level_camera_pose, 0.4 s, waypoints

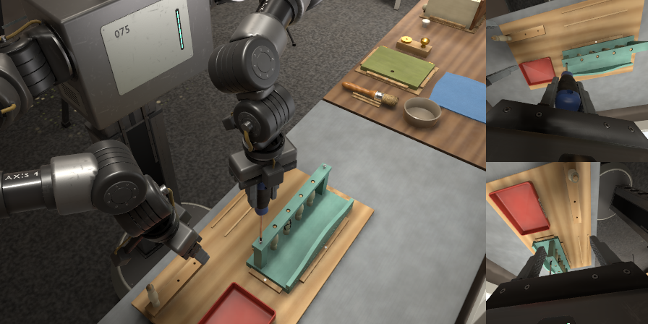R -127 720 441, 19 95 25, -79 0 61, 84. L 24 641 498, 0 100 0, 89 0 46, 32. Base. Camera 925, -1 74 67, 100 2 0
R468680360519595525421500561084 L506660375500600500589500546032 B500500500

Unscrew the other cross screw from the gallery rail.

L506659374500600500598500479000
